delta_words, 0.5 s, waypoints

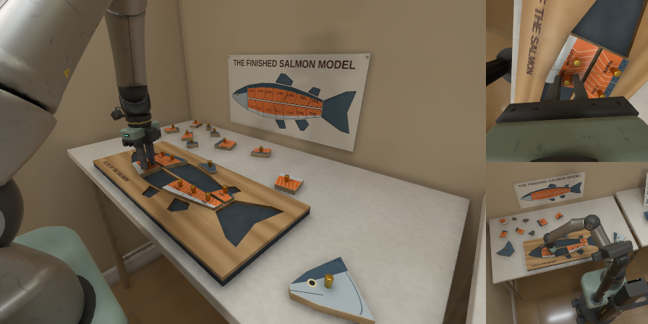R -299 306 674, 0 100 0, 32 0 95, 24. Base. Camera 1172, -1 42 91, 100 2 0

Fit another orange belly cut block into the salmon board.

R right 19 up 32 near 3 cw 6 open 8
